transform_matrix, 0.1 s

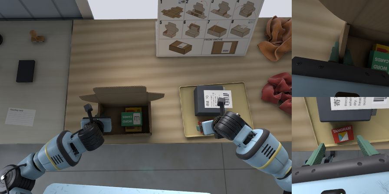R 528 -302 82, 15 2 -99, 18 -98 0, 86. L 586 149 34, 54 2 -84, 2 -100 -1, 9. Base. Camera 390 -44 1023, 27 0 -96, -1 -100 0
right matrix: 0.972 0.181 0.147 0.528 0.180 -0.983 0.022 -0.302 0.149 0.005 -0.989 0.082; gripper: 0.086
left matrix: 0.845 0.022 0.535 0.586 0.012 -1.000 0.022 0.149 0.535 -0.012 -0.845 0.034; gripper: 0.009
base: 0.000 0.000 0.000

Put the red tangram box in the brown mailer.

right matrix: 0.971 0.187 0.147 0.528 0.186 -0.982 0.025 -0.309 0.149 0.003 -0.989 0.079
left matrix: 0.845 0.022 0.535 0.586 0.010 -1.000 0.026 0.149 0.535 -0.017 -0.845 0.033; gripper: 0.006
